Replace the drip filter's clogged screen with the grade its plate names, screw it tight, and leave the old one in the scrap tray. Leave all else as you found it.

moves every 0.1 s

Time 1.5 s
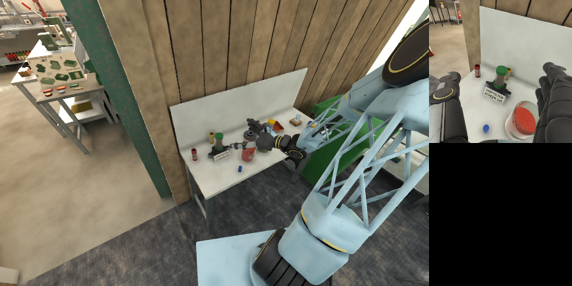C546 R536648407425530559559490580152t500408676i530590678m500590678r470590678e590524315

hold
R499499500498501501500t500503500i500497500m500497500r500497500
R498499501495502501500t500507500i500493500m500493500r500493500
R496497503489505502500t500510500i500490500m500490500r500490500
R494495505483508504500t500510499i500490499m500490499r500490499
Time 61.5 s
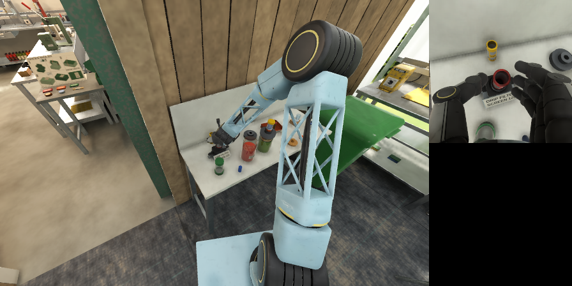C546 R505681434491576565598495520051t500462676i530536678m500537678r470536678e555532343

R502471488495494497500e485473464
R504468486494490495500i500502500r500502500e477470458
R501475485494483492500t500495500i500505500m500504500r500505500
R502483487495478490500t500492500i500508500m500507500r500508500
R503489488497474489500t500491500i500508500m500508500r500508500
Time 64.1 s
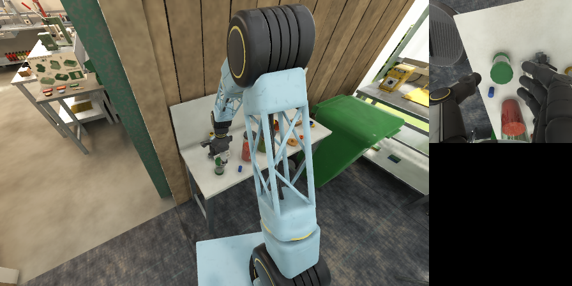C546 R506684397500600500471500596075t500450676i530548678m500548678r470548678e521523328

R502503500
R502505500
R501505500
R501505500
R500505500
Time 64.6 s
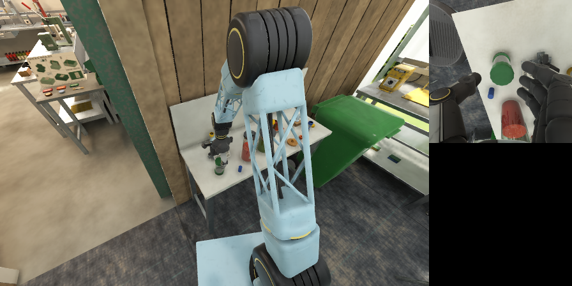C546 R507686397500600500471500596075t500450676i530548678m500548678r470548678e521524329

R500505500
R500505500t500501500i500499500m500499500r500499500
R500505500i500499500m500500501r500500501
R500505500t500504500i500498500m500498500r500498500
R500505500t500501500i500499500m500499500r500499500
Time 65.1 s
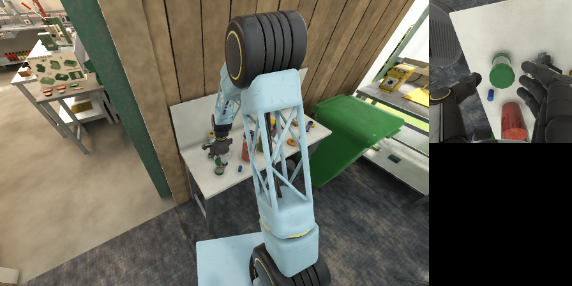C546 R506689398500600500471500596074t500451676i530548678m500548678r470548678e521526331

R501505500
R501505500t500503500i500498500m500498500r500498500
R500505500t500501500i500499500m500499500r500499500
R500503500t500501500
Rt500504500i500498500m500498500r500498500
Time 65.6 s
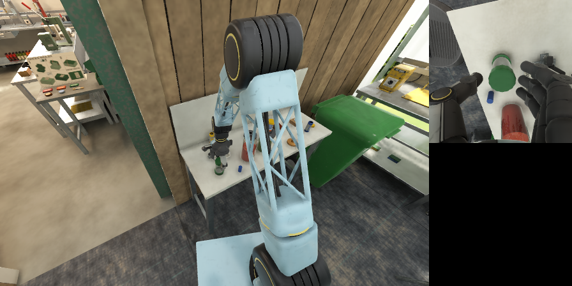C546 R507691397500600500471500596070t500452676i530546678m500546678r470546678e520527333

Rt500501500i500499500m500499500r500499500
Ri500499500m500499500
Rt500501500i500499500m500499500r500499500
Rt500504500i500496500m500495500r500495500
Rt500508500i500492500m500492500r500492500
Rt500511500i500490500m500490500r500490500
Rt500512500i500489500m500489500r500489500
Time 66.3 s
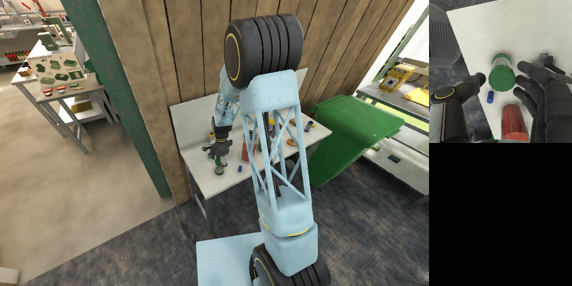C546 R507691398500600500471500596055t500460676i530539678m500539678r470538678e520527333

Rt500512500i500488500m500488500r500488500
Rt500499500i500488500m500501500r500488500
Rt500501499i500493500m500498499r500493500
Rt500507498i500501499m500494498r500501499
Rt500514497i500500499m500491498r500500499
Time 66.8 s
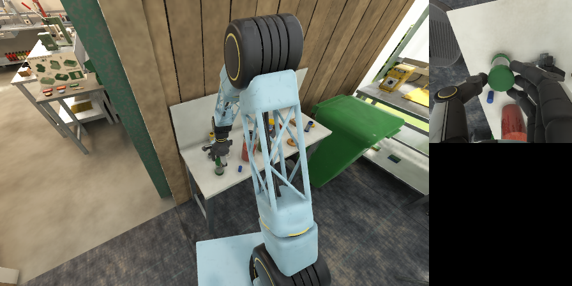C546 R507691397500600500471500596049t500464676i530526678m500537679r470525678e520527333

Rt500518495i500498498m500489498r500497498
R500494500500496500500m500487498
R500487500500489500500i500495499m500483497r500496499
R500473500500476500500m500482496
R500459499500463500500t500513497
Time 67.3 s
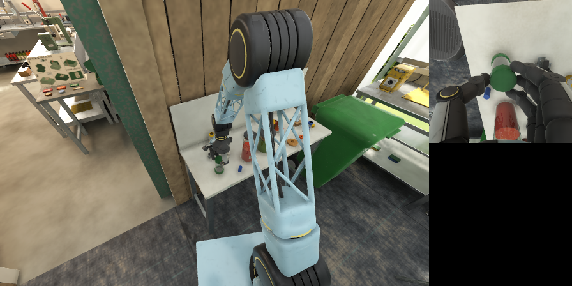C546 R507686397500600500454500589046t500469675i530526677m500539679r470522676e524524329

R500450500500457500500
R500449500500455500500
R500452502499455499500
R500455503499456499500
R500458506499457500500
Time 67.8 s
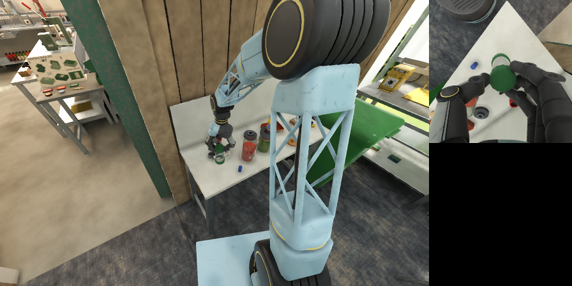C546 R506660398500600501404500528046t500469675i530526677m500539679r470521676e535515315

R500465513499458500500
R500472520500458500500
R499479527500457500500
R499485534500457500500
R499491540499457500500e506513529
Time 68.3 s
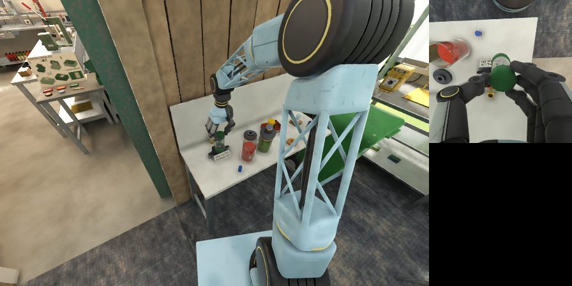C546 R506646410500600501412500452046t500469675i530526677m500539679r470521676e541516318

R499497545499457500500
R499499548500456500500
R499503547501456500500
R499508543501455500500
R499511531501462500500
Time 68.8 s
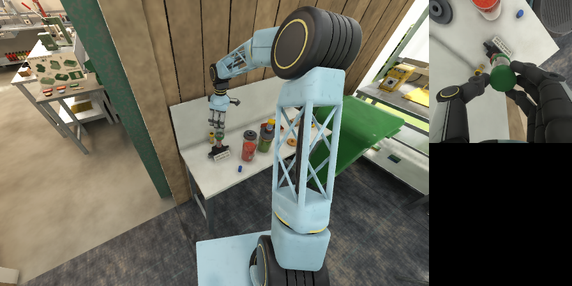C546 R505646433500600499475499403046t500469675i530526677m500539679r470521676e546527338

R500512517501474501500
R500508505501485501500
R499504500
hold
hold
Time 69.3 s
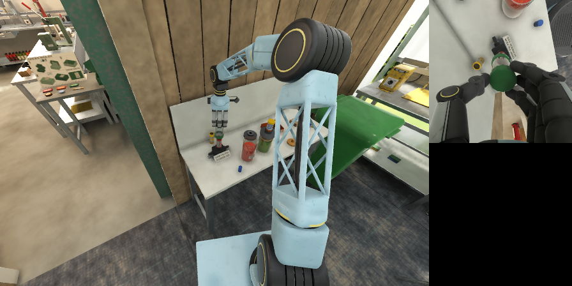C546 R505650438499600500501500400046t500469675i530526677m500539679r470521676e549531343

hold
R500502500499496499500
R499505500498492499500
R498508500498491499500
R499510499499491499500
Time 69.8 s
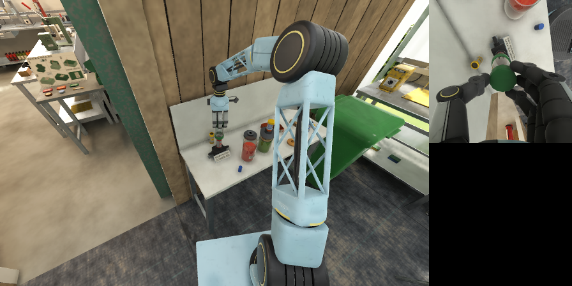C546 R505652438501600498509498400046t500469675i530526677m500539679r470521676e549533345

R499517499500486500500
R500524499500480500500e511511512
R500528499500476500500e521517517
R499529498500476500500e530522520
R499527498500478500500e540529523
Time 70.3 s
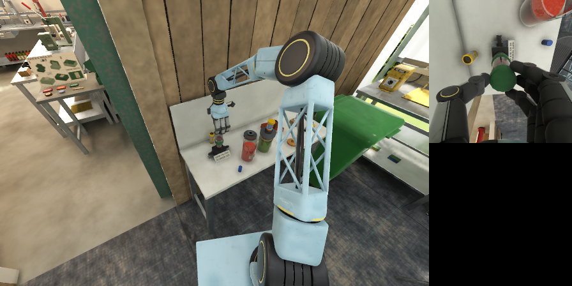C546 R505664437502600498544497410046t500469675i530526677m500539679r470521676e557540352

R500524499500480500500e547536524
R500518500500485501500e543535521
R500511500500490501500e533529515
R499505499500495501500e519517508
R500502499500498500500e507507503
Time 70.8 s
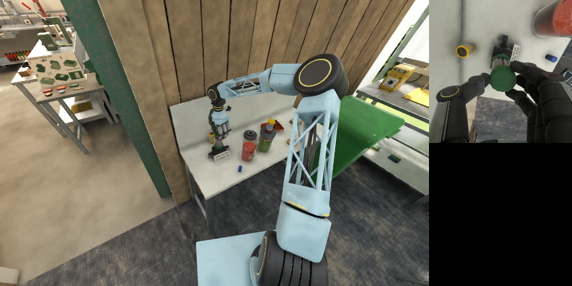C546 R504672437502600498564498423046t500469675i530526677m500539679r470521676e575555361

R500500500
hold
hold
R500502500
R500504500
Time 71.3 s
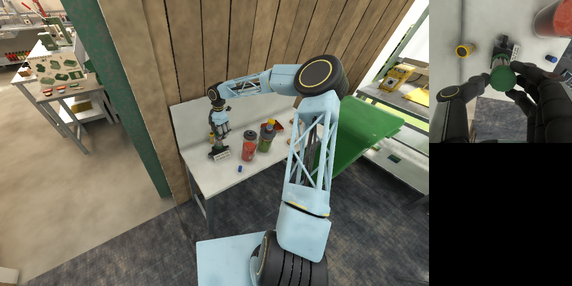C546 R504672437502600499565497424046t500469675i530526677m500539679r470521676e575556362

R500505500
R500499500i500495499m500481496r500499500
R500499499
hold
hold
